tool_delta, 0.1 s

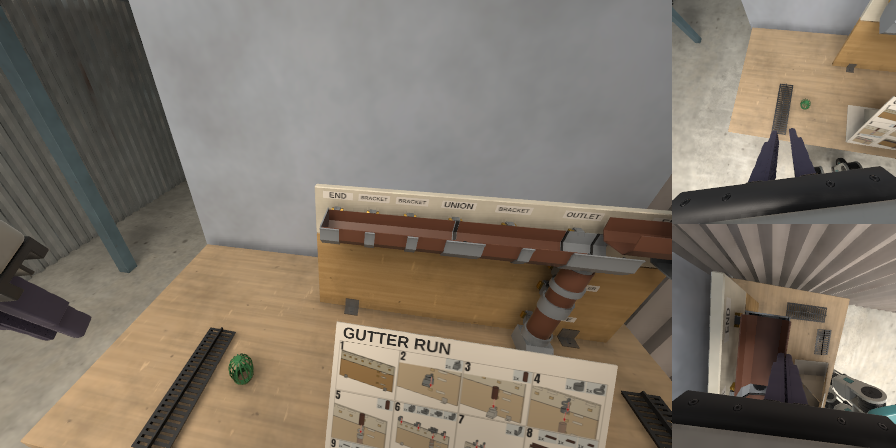R 580 278 357, -2 99 -10, -18 -10 -98, 1. L -312 264 196, -4 94 34, 99 0 11, 20. Base. Camera 658, 0 54 84, 100 0 0

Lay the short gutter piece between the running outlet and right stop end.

R504498508500500500499 L500500500 B500500500
